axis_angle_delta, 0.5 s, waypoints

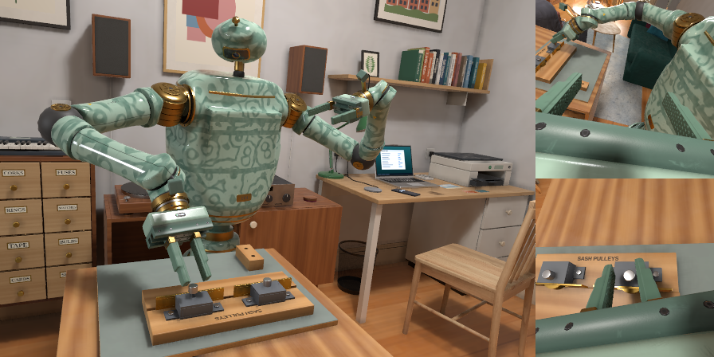R 589 -421 94, 74 -2 -67, -4 -100 0, 28. L 377 90 359, -24 -91 -33, -97 21 10, 110. Camera 1118 -725 403, -74 63 -21, 63 77 8

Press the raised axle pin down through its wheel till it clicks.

right position: -0.1 1.6 -1.4; rotation: 0.31 0.71 0.63 0.1
left position: 0.0 0.0 0.0
